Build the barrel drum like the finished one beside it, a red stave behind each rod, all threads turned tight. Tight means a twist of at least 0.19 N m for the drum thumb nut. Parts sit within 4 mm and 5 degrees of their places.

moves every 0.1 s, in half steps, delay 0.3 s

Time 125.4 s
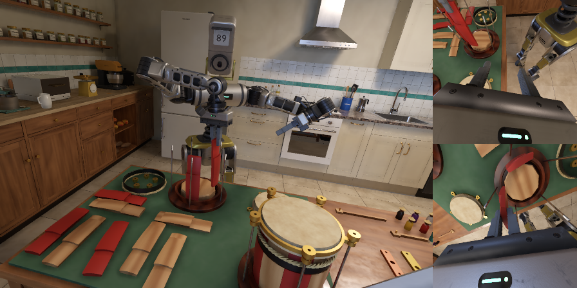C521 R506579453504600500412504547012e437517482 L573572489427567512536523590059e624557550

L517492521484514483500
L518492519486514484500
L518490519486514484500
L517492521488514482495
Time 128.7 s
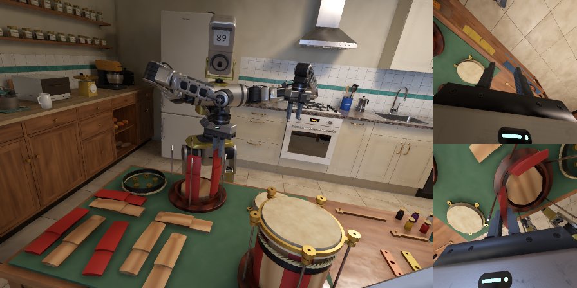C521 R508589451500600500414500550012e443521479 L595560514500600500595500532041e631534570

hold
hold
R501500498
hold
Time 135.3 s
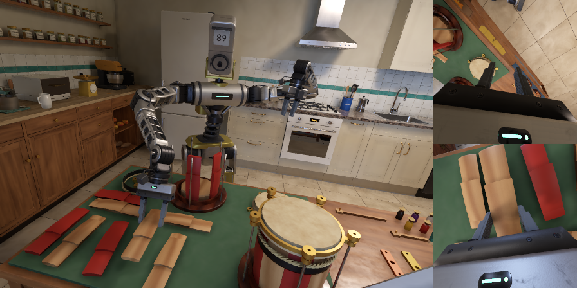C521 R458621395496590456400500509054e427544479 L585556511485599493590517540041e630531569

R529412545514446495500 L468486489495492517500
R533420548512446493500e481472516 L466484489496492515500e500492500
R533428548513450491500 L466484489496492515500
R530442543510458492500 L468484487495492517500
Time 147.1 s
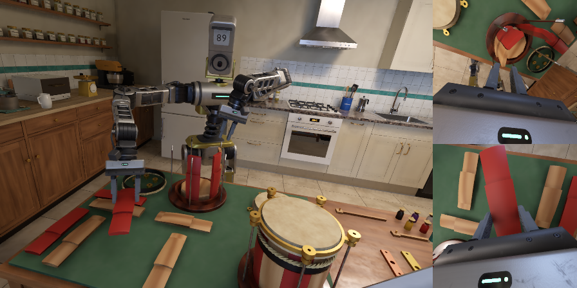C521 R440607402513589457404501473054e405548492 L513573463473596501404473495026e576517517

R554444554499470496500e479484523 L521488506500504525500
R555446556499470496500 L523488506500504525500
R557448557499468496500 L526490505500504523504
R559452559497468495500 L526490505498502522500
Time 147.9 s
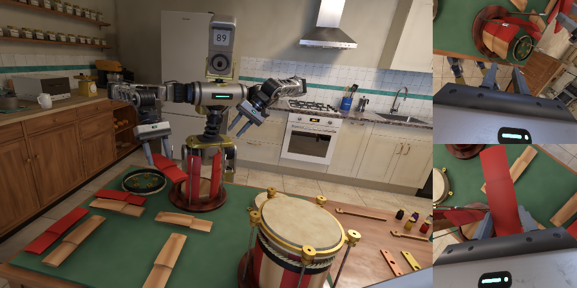C521 R463583427535587466426504433054e397542500 L522568466442581501419442499033e597526524

R564470563494468492500 L529492506498502524500
R566474563494468492500 L529492506498502522500
R568478564492468492500e502492499 L529492508500504523504
R570482564492468492500 L529492506500504523500
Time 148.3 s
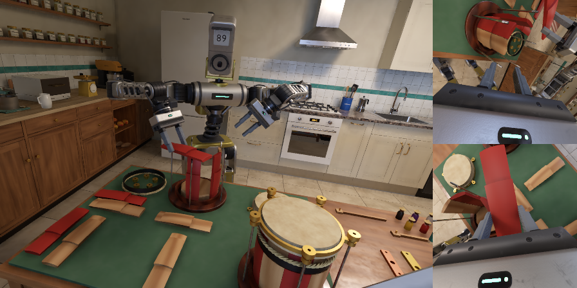C521 R476576440547584472444504417054e396542501 L529566467428570501430428502037e606532528

R570484564490468489500 L529492506498502524500e526546517
R572486565490468489500 L529490506498502524500e526558519
R572490565490468489500 L529490506498502522500e522556518
R569494560489468487500 L529488506498502522500
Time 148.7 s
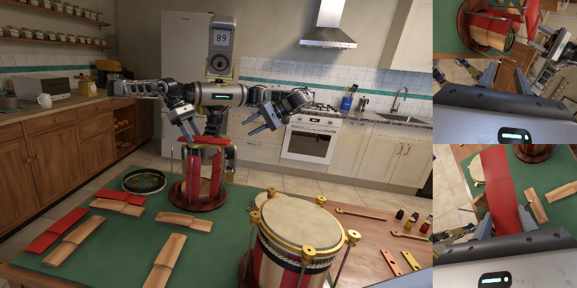C521 R490572454558579480466501406054e397541500 L535564469418557501444418504041e612540532

R560502553489472487500 L527490507498502524500e512552516
R549500542490476489500 L528486505497502526500e510556517
R539502533494482492500 L529488506498500524500e507546512
R522502518497490495500 L520490503500500516500e504528509
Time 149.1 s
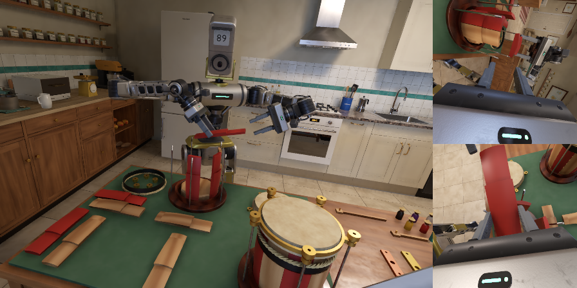C521 R503571466567573487485496401054e399541498 L540562470410544502456410507041e615548535

R507500506
hold
hold
hold
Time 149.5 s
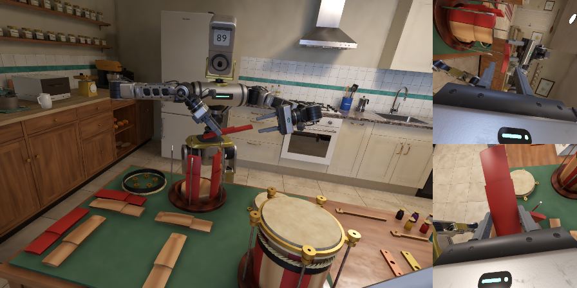C521 R509571472571570492496493400054e401541496 L545560471405530501470405508041e617558538

L479506501
L460510502
L451514504
L458514503
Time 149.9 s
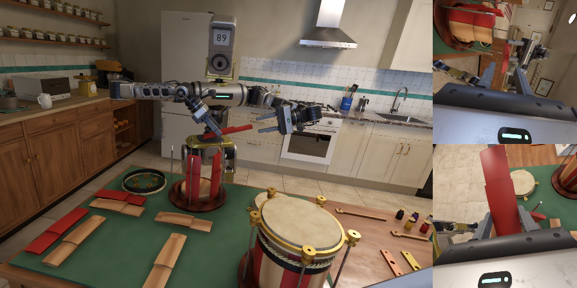C521 R509571472571570492496493400054e401541496 L544560471405530501470405508041e617558538

L468510502
L479506501
L490504499
hold
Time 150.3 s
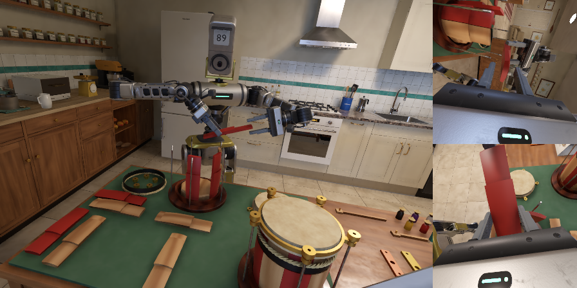C521 R509571472571570492496493400054e401541496 L535563472405530502470405508041e615560536

hold
L500500500500500500460
hold
hold
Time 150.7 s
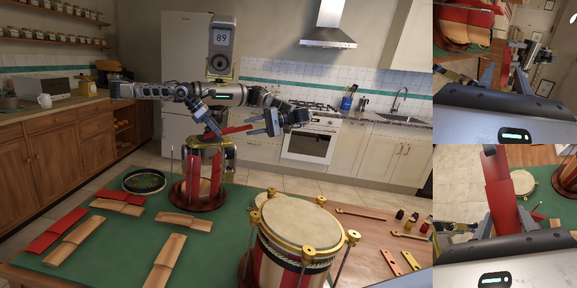C521 R509571472571570492496493400054e401541496 L533563471405530501470405508041e614560536

hold
hold
hold
R500500500500500500521
hold
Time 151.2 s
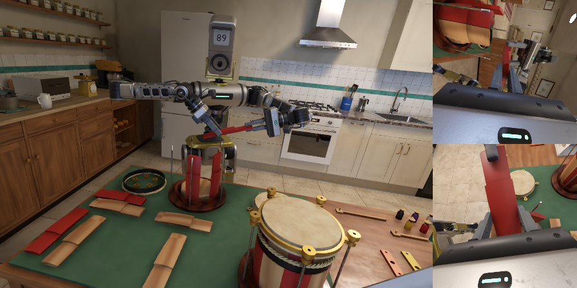C521 R509571472572569492496493400054e401541496 L533563471405530502470405508012e614560536

hold
hold
R496496501 L502498501
R485486502 L504500501
R476476504 L506504500
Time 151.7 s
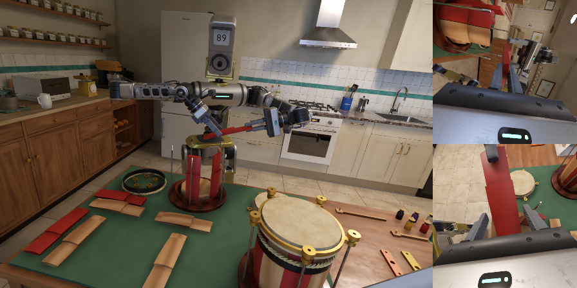C521 R509571472572569492496493400075e401541496 L533563471405531502470405508012e614560536

R470470504 L509510498
R466468503 L502504501495502497500
R464468503 L488492505482506489500
R462472496501502504500 L472480511472510482500
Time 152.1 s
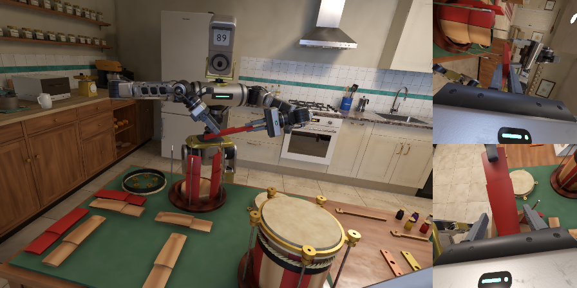C521 R506568472572569492496493400075e398541499 L534564471405531502470405508012e614561536

R463484484504502509500 L463476515465514476500e491458481
R460496464506504516500 L461478514461518475500e489450480
R450506441507506520500 L459478514459522475500e481452476
R445518421508506523497 L459482514462524473500e476462475
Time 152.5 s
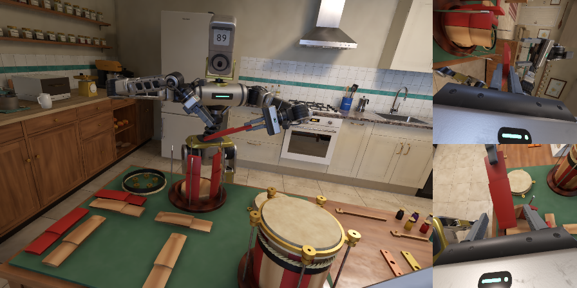C521 R498561472570571492495493400075e395541503 L531562473409540501461411523012e613555534

R444530406508508525500e510496484 L458484516462524473500e472460474
R450540400506508524500e532488465 L461488514464526474500
R457546397506508524500 L463492513466528474500
R461554398506508524500 L463494513467530475500
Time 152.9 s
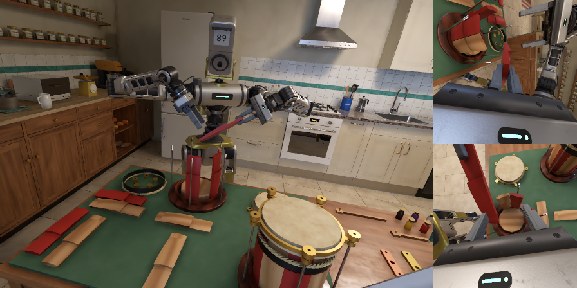C521 R488564458559581493492498400072e398539499 L522558476419559501451432554012e609546529

R462562403504508522500 L463500513468532473500
R467566408504508522497 L464502511470534473500
R468572417504508524500 L466506510472534474500
R475568431503508521500 L469510506474536474500
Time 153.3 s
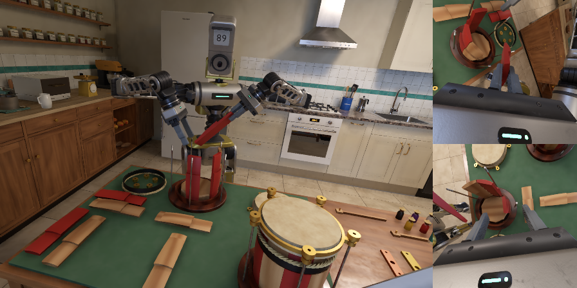C521 R479574436543590494487500401072e408539490 L514557478433574500454458578012e601537523

R480558451502508517500 L474514505476538473500
R487550470501506513500 L474520505478540473500
R492548483500502508500e517506490 L476524504480540474500
R496552493 L481526503483540473500
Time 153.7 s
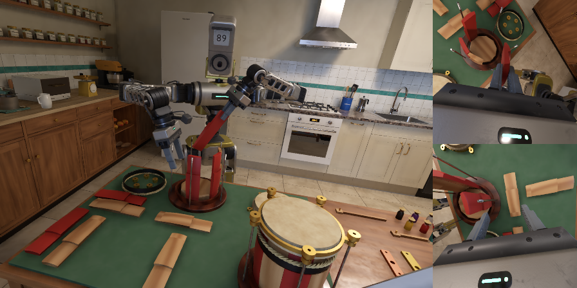C521 R473588420529596496481501402069e419541483 L507558480450587499471484594012e591532518

R499560498499500502500 L484530500484542473500e449484488
R500568500 L486536498488544474500e451490489
R502570499 L491540495490544475500
R500570500 L493544494490544475500
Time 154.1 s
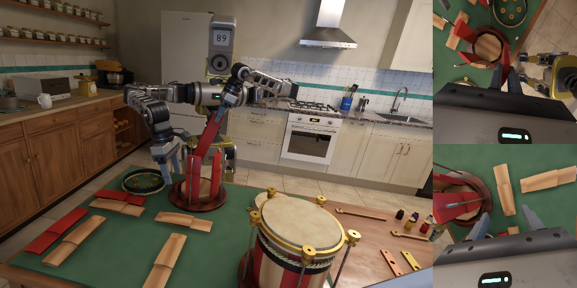C521 R472598417524597496480501402069e421544481 L502564481469595499499501600012e580528515

R500570500 L496548491492544475500
R500566500 L500548492496540478500
R500564500 L503542490499532481500
R500548500 L504528493499522487500
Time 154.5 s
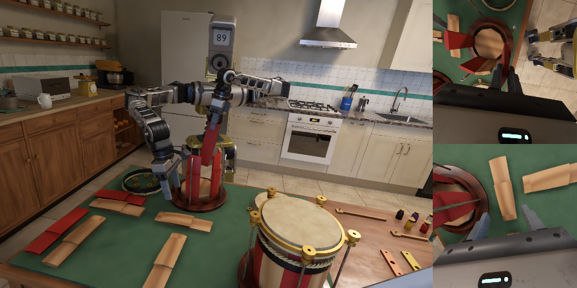C521 R472614417524597496480501402069e422550481 L500573480488599500532504595012e570529512

R500524500 L501512498500510494500
R500504500 L500502500
L500498500500500500500
hold
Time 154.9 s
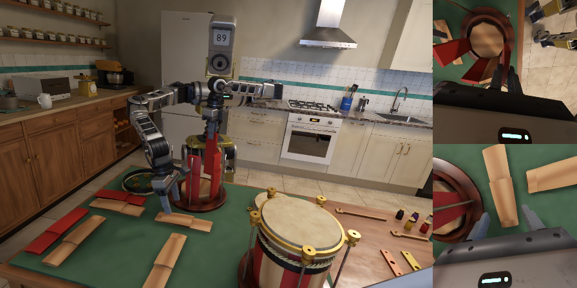C521 R472625417524597496480501402069e424555480 L501580478500600500552500586012e565531511

hold
hold
R500518500 L510504494500516500500
R500536500 L518510486500532500500
R502544501 L521516483500536500500
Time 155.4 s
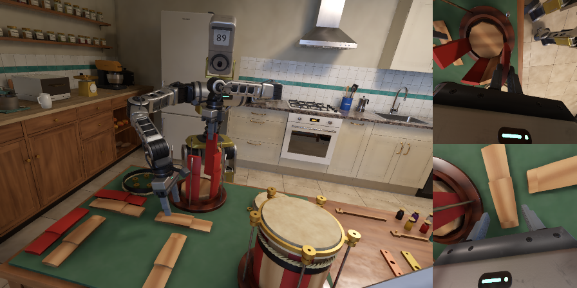C521 R472625417524597496480501402069e424555480 L501580478500600500552500586012e565531511

R502540499 L516516486500532500500e510504501
R502538501 L509520490500520500500
R500536500e511510499 L502522492500508500500
R500522500 L499528496500504500500
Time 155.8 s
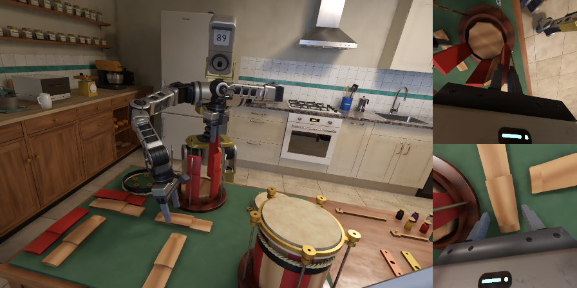C521 R472633417524597496480501402069e426559480 L505583475500600500570500571012e567533511

L499528496
L501528498500502500500
L502528499500502500500
L502518501
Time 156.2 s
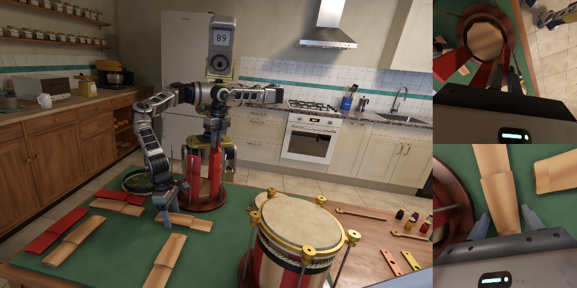C521 R472638417524597496480501402069e428561480 L505589474500600500574500568012e567536511

L500506500
hold
hold
R500502500500500500460 L500502500500502500511
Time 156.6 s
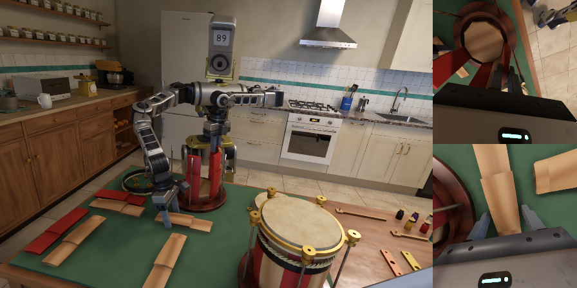C521 R472638417524597496480500402069e427560480 L505593474500600500574500567012e567538510

R500500500500500500460
R500500500500500500460 L500500500500500500500
hold
R500500500500500500460
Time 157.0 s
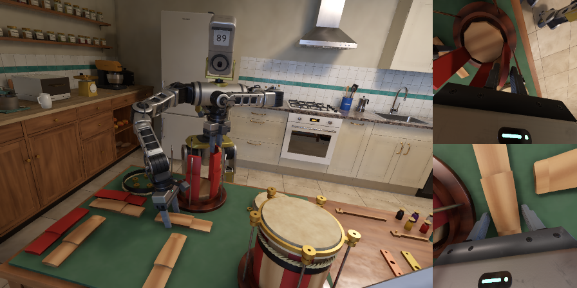C521 R472638417524597496480500402069e427561480 L505593474500600500575500566023e567538510

R500500500500500500490
R500486500500500500490 L500484500
R500460500500500500490 L500458500
R501436496499498498500 L499434502498498501500
